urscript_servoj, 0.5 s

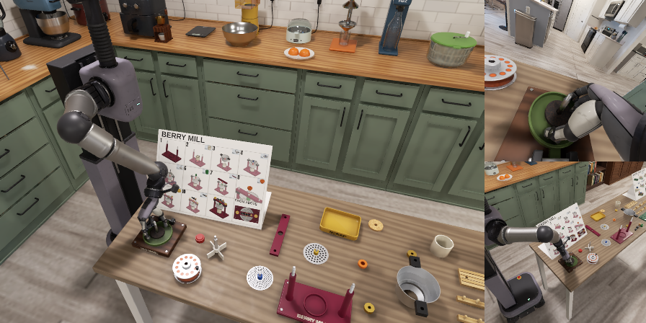R joints 115 45 24 112 59 75 9, 451 -329 41, 40 -12 -91, -28 -96 0, 39, tips 13 4 104, 12 74 105, 5 36 62, -8 34 55. Torso joints 807. Base. Camera 1037 -806 921, -36 68 -64, 89 46 -1
servoj([2.0011, 0.7875, 0.4163, 1.9517, 1.0369, 1.3119, 0.1511])
rq_move(132)
set_thumb([0.013, 0.004, 0.104])
set_index([0.012, 0.074, 0.105])
set_middle([0.005, 0.036, 0.062])
set_ring([-0.008, 0.034, 0.055])
set_torso([0.807])
set_base([0.000, 0.000, 0.0000])

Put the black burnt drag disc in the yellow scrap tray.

servoj([1.9986, 0.7875, 0.4164, 1.9475, 1.0347, 1.3078, 0.1502])
rq_move(184)
set_thumb([0.013, 0.017, 0.104])
set_index([0.012, 0.062, 0.105])
set_base([0.000, 0.000, 0.0002])
